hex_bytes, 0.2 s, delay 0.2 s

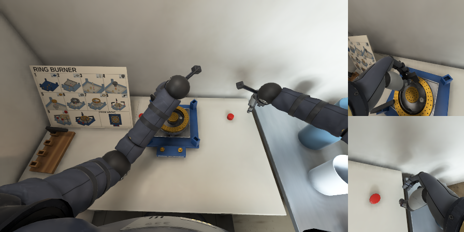R 372 579 465, 0 100 -1, 52 1 85, 32, tips 15 23 124, 24 70 125, 7 71 126, -10 40 66, -22 39 60. L -11 511 459, 19 97 17, 67 0 -74, 6, tips 15 -36 124, 24 -57 126, 6 -58 125, -10 -43 56, -22 -41 51. Base. Head 6 54. Camera 672, 0 81 58, 100 0 0

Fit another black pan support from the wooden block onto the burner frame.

800800800800800800AAD8008008008008008008008008008008008008008008009A08978F28108097FAFFF800800800800800800800800800800800800800800800800800800800800
